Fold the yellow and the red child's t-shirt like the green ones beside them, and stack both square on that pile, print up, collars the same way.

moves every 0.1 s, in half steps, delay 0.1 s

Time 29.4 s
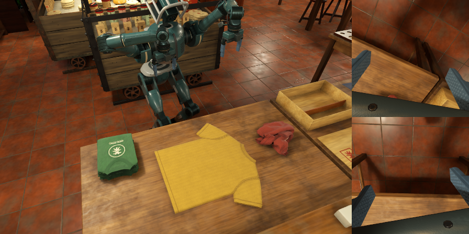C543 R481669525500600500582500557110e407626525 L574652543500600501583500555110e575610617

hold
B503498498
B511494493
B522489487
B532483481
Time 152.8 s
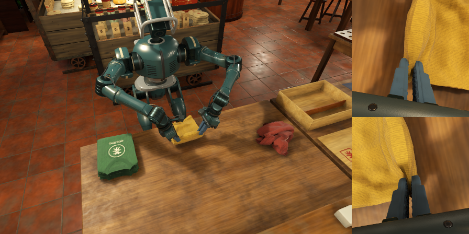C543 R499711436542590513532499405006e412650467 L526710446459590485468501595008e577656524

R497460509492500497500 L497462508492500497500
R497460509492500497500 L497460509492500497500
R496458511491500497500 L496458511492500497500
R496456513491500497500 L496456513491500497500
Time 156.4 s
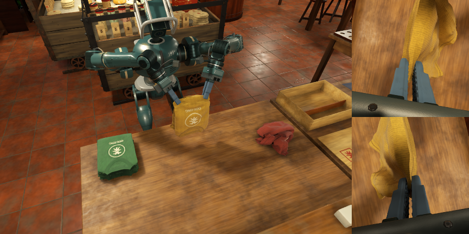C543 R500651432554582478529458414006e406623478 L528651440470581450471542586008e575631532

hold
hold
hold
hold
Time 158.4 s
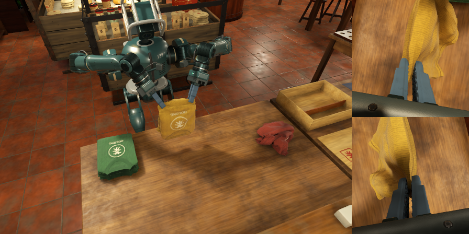C543 R481651425554582478529458414006e387623472 L509651434470581450471542586008e556631525

B500465500
B500463500
B500463500
B500462499
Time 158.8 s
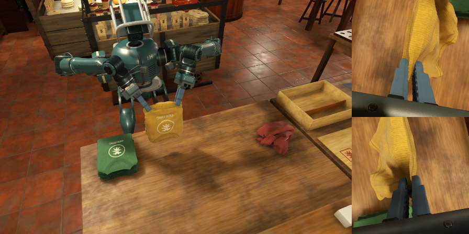C543 R466651420554582478529458414006e372623467 L494651429470581450471542586008e541631520

B500462499
B500462500
B500462500
B500462500
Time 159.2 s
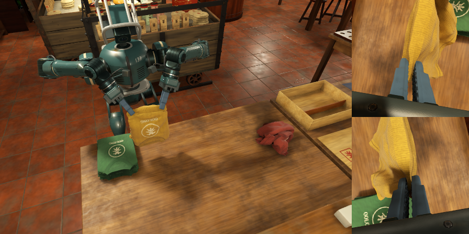C543 R448651414554582478529458414006e356623461 L475651422470581450472542586008e525631514

B500463499
B500465499
B500467500
B500469500
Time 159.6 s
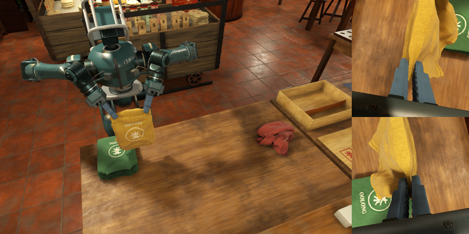C543 R435651410554582478528458414006e341623457 L463651418470581450472542586008e510631509

B500471500
B500474500
B500477500
B500479500
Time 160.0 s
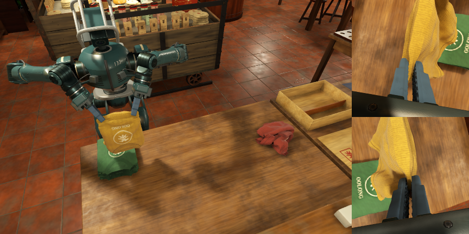C543 R424651406554582478528458414006e330623453 L452651415470581450472542586008e499631506

B500483500
B500487500
B500491499
B500494500
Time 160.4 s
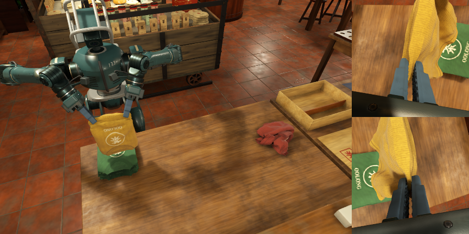C543 R418651404554582478528458414006e324623451 L446651413470581450472542586008e493631504

hold
hold
hold
hold
